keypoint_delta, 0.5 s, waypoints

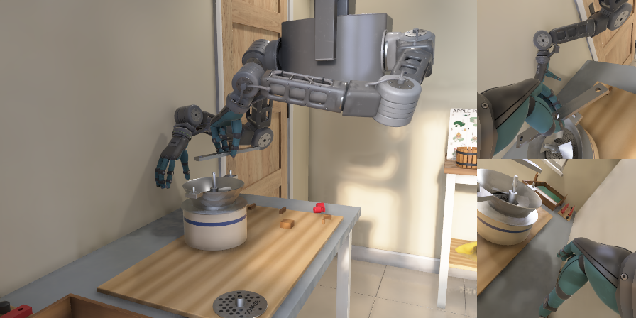R -204 319 1289, 0 100 0, -45 0 -89, 96, tips 15 -12 123, 21 106 124, 4 106 125, -13 107 122. L -32 204 1141, 1 100 0, 68 0 -74, 19, tips 15 -30 124, 24 -64 125, 6 -64 125, -10 -43 56. Base. Camera 449, 0 19 98, 100 2 0

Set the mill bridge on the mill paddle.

R500500500 L460516438493501516503501483t502482494i499509497m500509496r500500500
